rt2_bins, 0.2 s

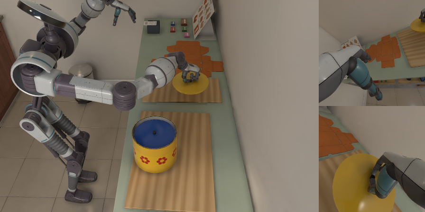R 877 158 151, 1 1 -100, 91 42 2, 4, tips 23 40 133, 27 72 135, 9 56 79. L 404 554 370, 0 0 -100, -92 -38 0, 119, tips 21 14 152, 30 -130 154, 6 -130 154. Base. Camera 796 -1473 1373, -6 75 -66, 100 6 -2

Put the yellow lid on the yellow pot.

0 115 95 140 128 129 122 255 128 128 128 128 128 128 128 128 128 128 128 128 128 128 128 0 128 128 128 128 128 128 128 128 128 128 128 128
